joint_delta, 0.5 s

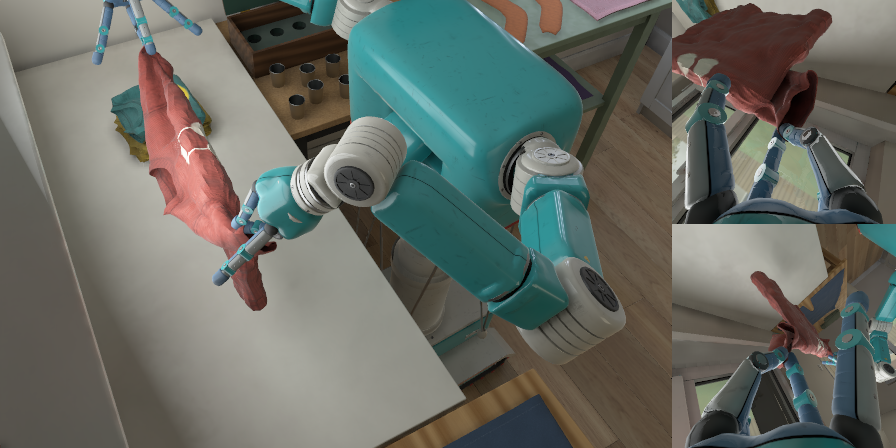R joints 95 67 -46 75 131 -93 -41, 492 -219 1197, 3 71 -70, 3 70 71, 0, tips 0 -3 124, 83 0 119, 0 8 128, -83 0 119. L joints 101 71 -51 94 -73 78 -173, 518 194 1203, 47 -50 -73, -49 54 -69, 0, tips 0 2 123, 75 0 122, 0 -5 127, -83 0 119. Torso joints 352. Base. Camera 662 646 1799, -32 -52 -79, -86 51 1

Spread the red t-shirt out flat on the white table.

R459525510567501529504500t500526480i502500498m500456463r498500498 L473522501553497484524500t500476481i500500500m500545464r498500499
